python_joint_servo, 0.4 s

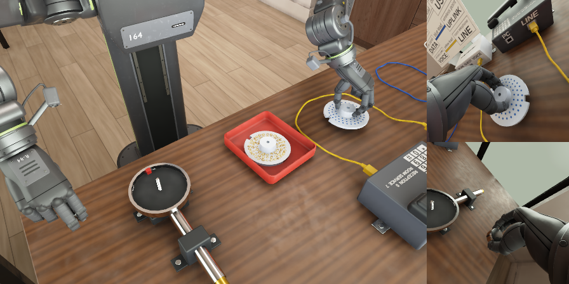R joints 123 66 -122 104 88 -50 23, 553 -303 134, 0 0 -100, 96 28 0, 24, tips 13 21 104, 20 57 105, 5 57 105, -9 36 47, -18 35 43. L joints 115 64 -129 119 53 -69 94, 506 317 40, 0 0 -100, -87 -49 0, 28, tips 12 -16 104, 20 -57 105, 5 -58 105, -8 -34 52, -17 -33 47. Torso joints 564. Camera 883 -216 538, -63 29 -72, 46 89 -4
right.servo_j([2.142, 1.145, -2.135, 1.808, 1.543, -0.878, 0.403])
right.gripper.move(0.024)
right.move_thumb(0.013, 0.021, 0.104)
right.move_index(0.020, 0.057, 0.105)
right.move_middle(0.005, 0.057, 0.105)
right.move_ring(-0.009, 0.036, 0.047)
right.move_little(-0.018, 0.035, 0.043)
left.servo_j([2.010, 1.119, -2.250, 2.077, 0.916, -1.205, 1.644])
left.gripper.move(0.028)
left.move_thumb(0.012, -0.016, 0.104)
left.move_index(0.020, -0.057, 0.105)
left.move_middle(0.005, -0.058, 0.105)
left.move_ring(-0.008, -0.034, 0.052)
left.move_little(-0.017, -0.033, 0.047)
torso.move(0.564)

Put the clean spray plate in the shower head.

right.gripper.move(0.009)
right.move_thumb(0.014, 0.036, 0.100)
right.move_index(0.019, 0.050, 0.104)
right.move_middle(0.005, 0.048, 0.102)
right.move_ring(-0.009, 0.035, 0.047)
left.servo_j([2.015, 0.940, -2.134, 2.124, 1.013, -1.201, 1.577])
left.gripper.move(0.014)
left.move_thumb(0.014, -0.032, 0.101)
left.move_index(0.019, -0.048, 0.103)
left.move_middle(0.005, -0.052, 0.103)
left.move_ring(-0.008, -0.034, 0.049)
left.move_little(-0.017, -0.033, 0.045)
